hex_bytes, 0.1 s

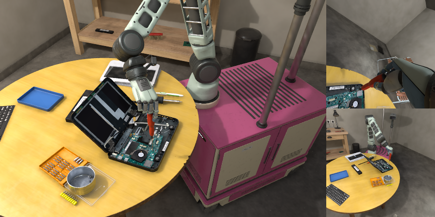R -39 566 622, 0 99 -13, 50 -11 -86, 3, tips 14 33 104, 16 62 108, 5 34 54, -8 32 49, -18 32 45. Camera 1523, 0 66 75, 100 0 0

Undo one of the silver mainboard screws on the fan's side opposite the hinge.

8008008008057FA848FFF800800800800800800800800800800800800800800800
